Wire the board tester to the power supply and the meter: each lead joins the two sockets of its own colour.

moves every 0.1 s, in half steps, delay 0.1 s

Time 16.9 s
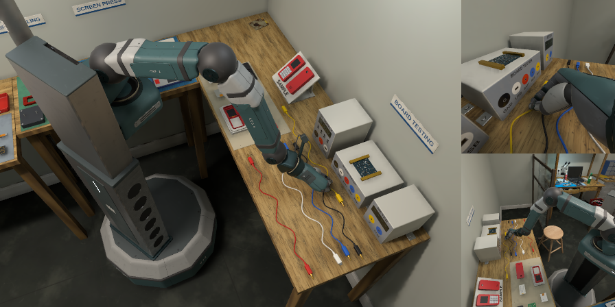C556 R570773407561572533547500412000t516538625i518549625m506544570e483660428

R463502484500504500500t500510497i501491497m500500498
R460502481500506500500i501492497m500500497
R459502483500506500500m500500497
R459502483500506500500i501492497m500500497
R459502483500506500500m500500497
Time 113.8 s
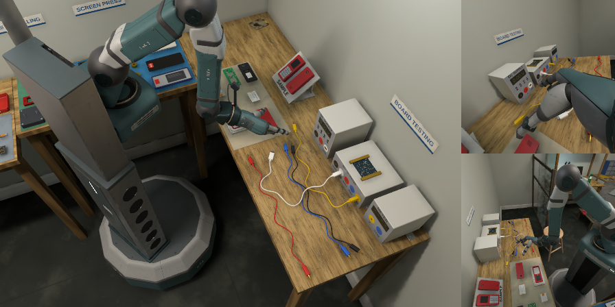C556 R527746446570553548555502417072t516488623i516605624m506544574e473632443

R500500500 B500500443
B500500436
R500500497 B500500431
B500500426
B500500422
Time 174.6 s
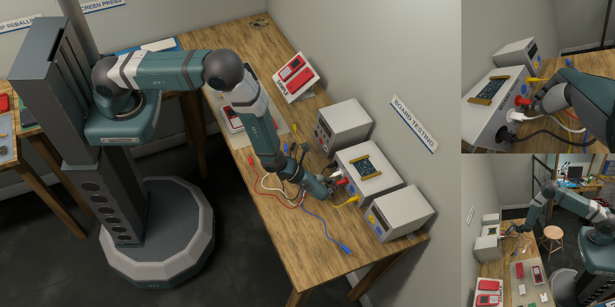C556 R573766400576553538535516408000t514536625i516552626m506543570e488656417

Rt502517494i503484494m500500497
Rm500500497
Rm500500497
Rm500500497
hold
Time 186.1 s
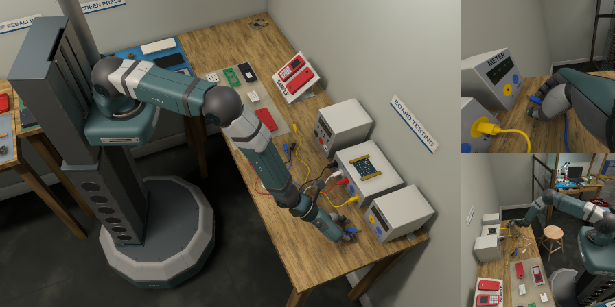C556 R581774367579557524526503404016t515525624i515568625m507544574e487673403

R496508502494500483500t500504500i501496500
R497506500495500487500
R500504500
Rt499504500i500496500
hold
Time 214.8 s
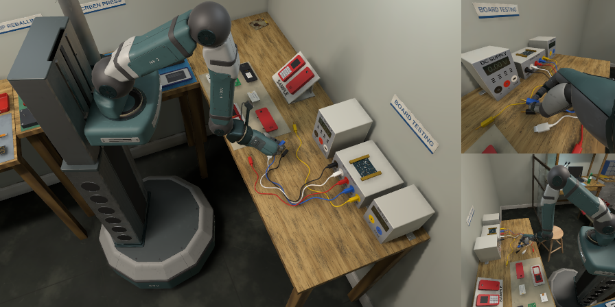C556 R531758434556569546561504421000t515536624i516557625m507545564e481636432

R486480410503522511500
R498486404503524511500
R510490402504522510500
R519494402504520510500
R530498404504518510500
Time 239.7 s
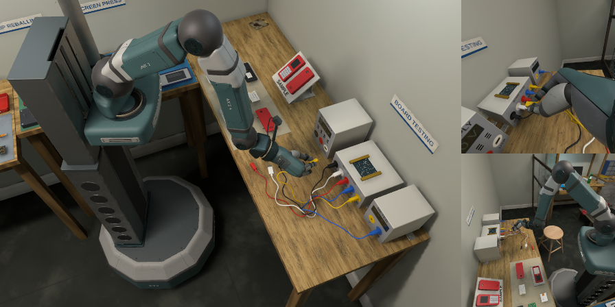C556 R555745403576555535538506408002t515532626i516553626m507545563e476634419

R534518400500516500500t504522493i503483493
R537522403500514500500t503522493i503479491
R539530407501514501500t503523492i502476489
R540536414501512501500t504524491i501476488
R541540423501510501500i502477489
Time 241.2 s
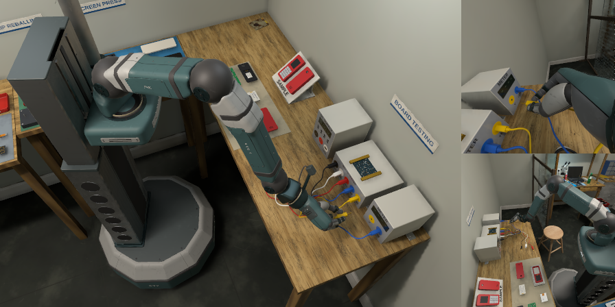C556 R571758369580556523523508403002t517533625i517554626m507545563e481653405

R520510494493496499500
R535518489489494497500
R545524485487494496500
R546524486487494496500t500514496i502486495
R541522492491494497500t500516496i502484494
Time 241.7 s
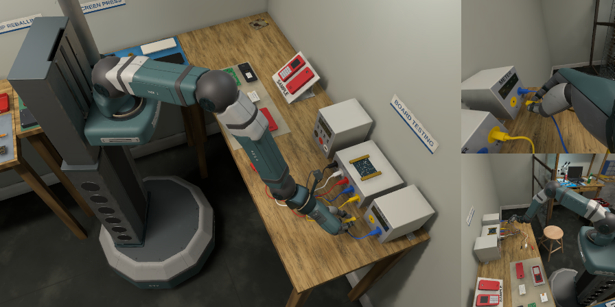C556 R581762366580556522528498404002t516533625i517554626m507545563e485663404

R528516496496496499500t501518495i503482493
R516508498t501516496i503484494
R507502498499500499500t501513496i503486495
Rt500512496i502487495
hold
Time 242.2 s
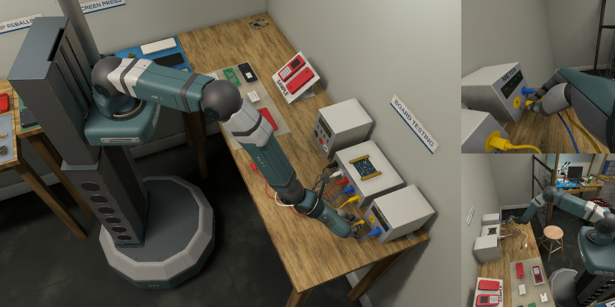C556 R585765366580556522529496405001t516533625i518554626m507545563e486668404

hold
Rt501513496
hold
R499500499
hold
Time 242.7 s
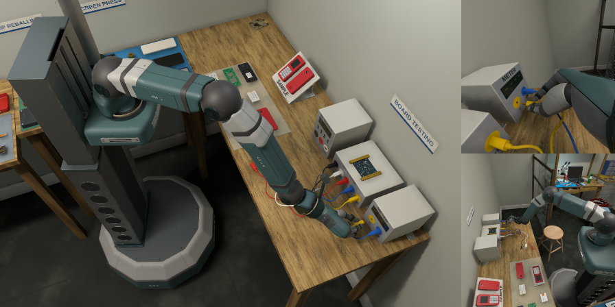C556 R585765366580556522529496404002t515533625i516553626m507545563e486668404

hold
hold
R503498500501500501500
R506498500504500504500
R511498503
R513500504
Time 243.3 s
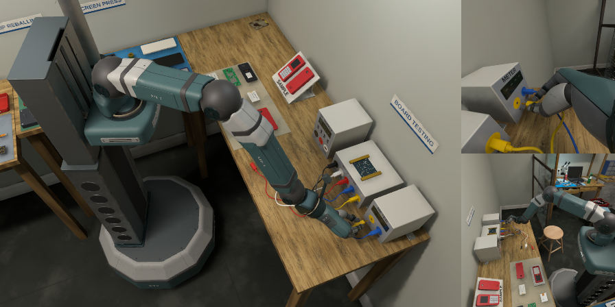C556 R586764366579557523529498404002t515533625i516553626m507545563e486668404

R511500503
R509498503
R507500504500500500500
R507500504
R507500501
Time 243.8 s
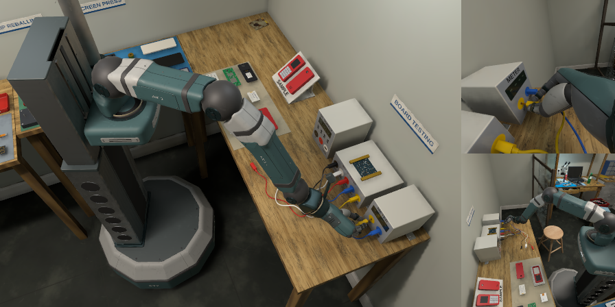C556 R589765367579557524530498405002t515533625i516553626m507545563e487670405

R507500501500500500500
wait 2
Rt502515496i502485494
Rt502517495i503483493
R501500501t503520494i504481492
R504500501t503521493i504480491
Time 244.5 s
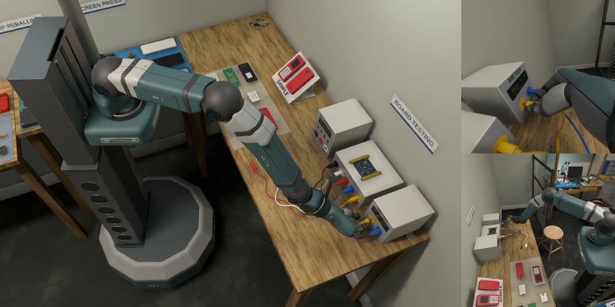C556 R589765367579557524530498405001t515533625i516553626m507545563e487670405

R509502503499498499500t503521493i504479491
R510502504i504480491
R510502504t504520494i504481492
R511502505t504519494
R513502504
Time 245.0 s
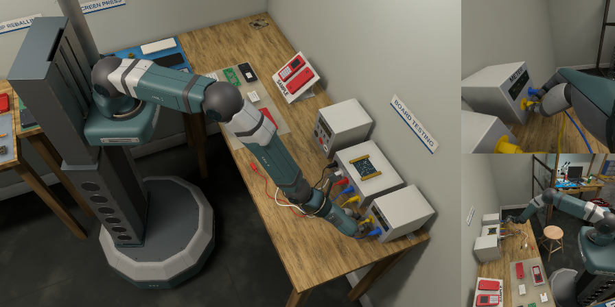C556 R590765367579557524531498405000t513534625i516553626m507545563e487671405

hold
hold
hold
R500502503
R496500504t504514496i502486495
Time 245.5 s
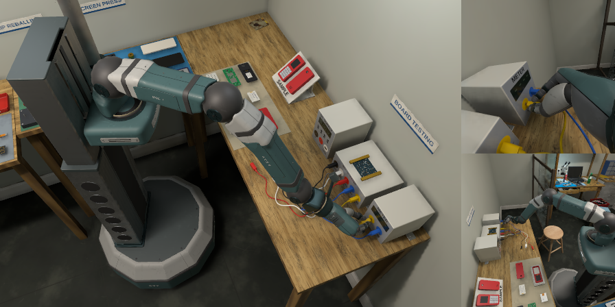C556 R591764367579557524531498405001t513534625i516553626m507545563e487671405

Rt501505499i501495499
Rt499499500i500501500
Rt499496500i500502500
Rt499495499i499504499
Rt500496499i499510498m500499505
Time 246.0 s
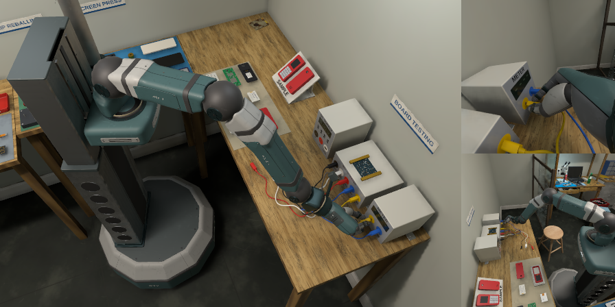C556 R590764368579557524531498405003t514532625i516554626m507545563e487670405

Rt501499499i499511497m500498507
Rt501502500m500499505
R499500499500500503500t501503500i499502501m500498505
R493502496497498509500t501503500i500498502m500499504
R486504495496496516500
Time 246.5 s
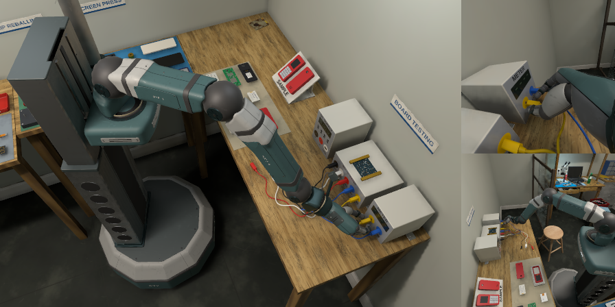C556 R590765368578558524531498405008t514531624i515565625m507543570e487670405

R483506492495494520500
R483504492495494520500m499501502
R490504496496496513500i500499500
hold
hold
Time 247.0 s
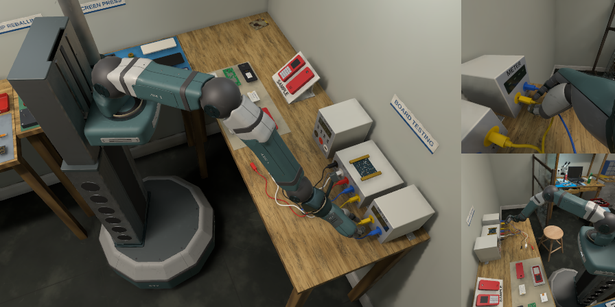C556 R586766366568569525535499406006t515532624i515562626m506543574e486667405

hold
hold
R499498501t500505500i501494500
hold
Rt500505500i501494500
Rt500505500i500494500
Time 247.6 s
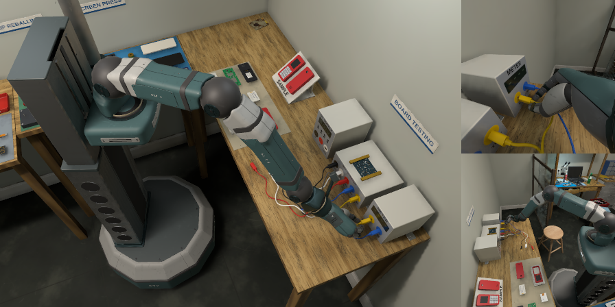C556 R586766366568569525535499406000t515536624i516556626m506544574e486666405

Rt500503500i500494499
Rt500503499
Rt501510497i502490496m500500497
Ri502490497
Rm500500497
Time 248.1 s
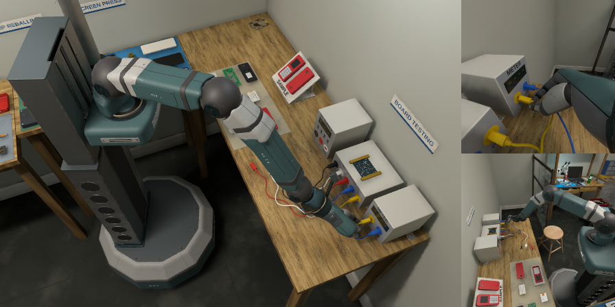C556 R586766366568569525535499406000t515537625i516554626m506544572e486666405

Rt500507498i501492498m500500497
Rm500500497
Rt501508498m500500497
Ri502491497m501500497
hold
R504500501
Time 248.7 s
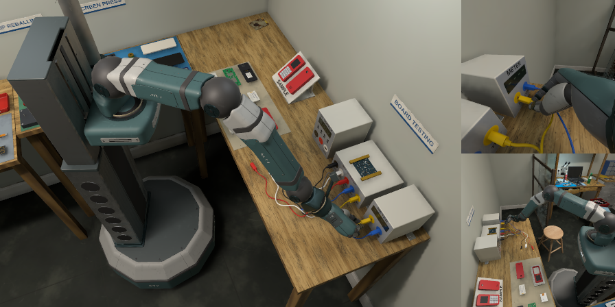C556 R586766366568569525535499406000t515537625i517554626m506544567e486666405

R507498501t501509497m500501498
R509498503t501511497i501489496
R510498504t501512496i501488496m500501498
R510500504500498500500t502513496i502486495m500500498
R511500505t503514495i503485494m500500498
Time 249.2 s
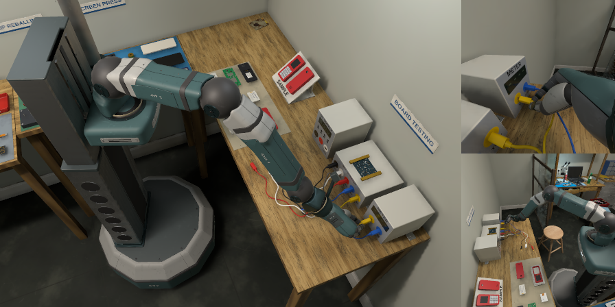C556 R587766366568569525535499406000t514538625i516554626m507545564e486667405

R513498507t503515495i503483494
R514498508
R516498510
R517500511
R520500511499498499500
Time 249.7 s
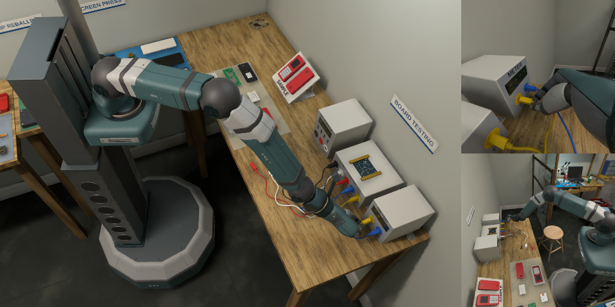C556 R587766366567569525536499407000t513538625i516554626m507545563e486667405

R522500512
hold
hold
hold
R520500514
R520500516
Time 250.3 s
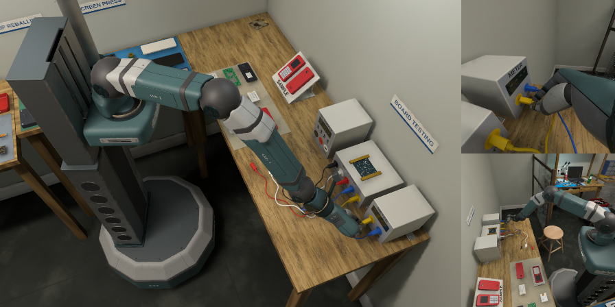C556 R588765366568569525536499407000t513538625i516553626m507545563e486667405

hold
R514504511
hold
R517504511500498500500
hold
hold
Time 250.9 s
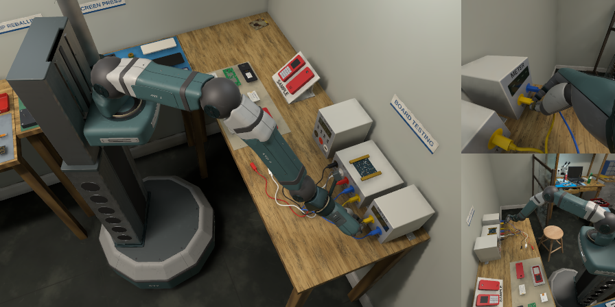C556 R588765367567569526536499407000t513538625i516553626m507545563e486667405

hold
R507502507
R499500504499500499500
R497500503t503511496i502490496m500500502
Rt502501499i500500499m500499507
R502500504t501495500i498510501
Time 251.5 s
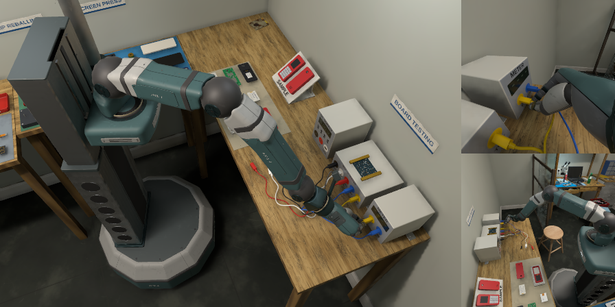C556 R588765367568569525536498407000t514537625i517553626m507544565e486667405

Rt501495500i498513501m500500506
R500500503t501495500i498514500m499500506
Rt501497500i499513498
Rt500499500i500502497
Ri501498499m500500501
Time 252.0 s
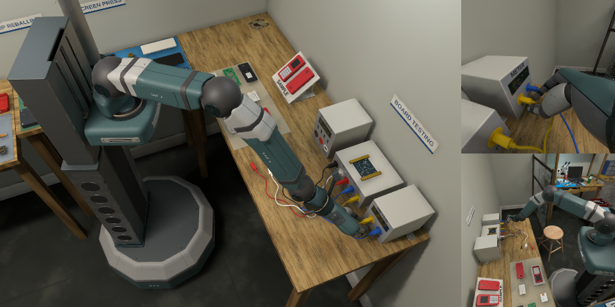C556 R588765367568569525536498407009t515531625i515566625m506544574e486667405

R501500501
Ri500497500
R497494500
R491486497
R486476495500502500500
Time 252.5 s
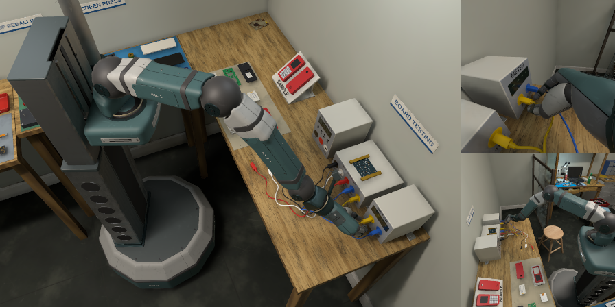C556 R587764367568569525536498407006t515531625i516562625m506544574e486666405

R480466492
R473454491500504500500
R469448489501504501500
R473454491
R481466493500502500500
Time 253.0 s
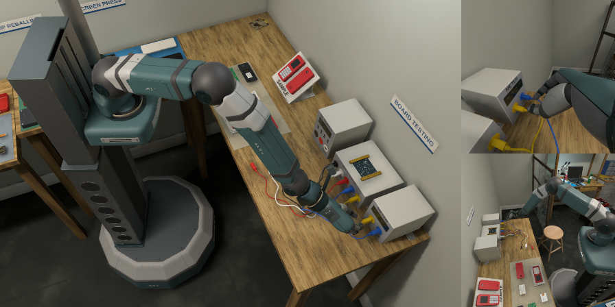C556 R581753364569569523533499406006t515531625i515562625m506544574e482655405

R491482497
R499494499
hold
hold
R483500495500502500500
R462498488500504500500
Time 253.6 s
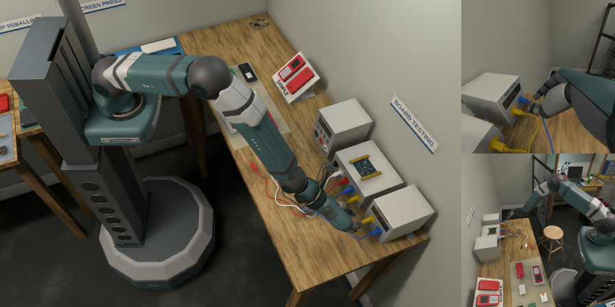C556 R579750364569569523533499405006t515531625i515562625m506544574e480650404

R433494480500508500500
R410492473500512500500
R395492469500514500500
R387492467500514500500
R386492466500516500500
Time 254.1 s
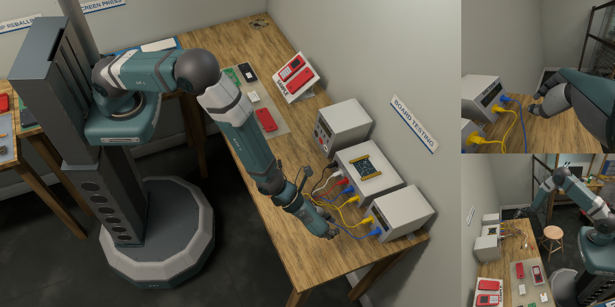C556 R557749357571569516523498403006t515531625i515562625m506544574e471639400

R386492466500516500500
R386494466500518500500
R386494466501518501500
R386492466501520501500
R387492465500520500500
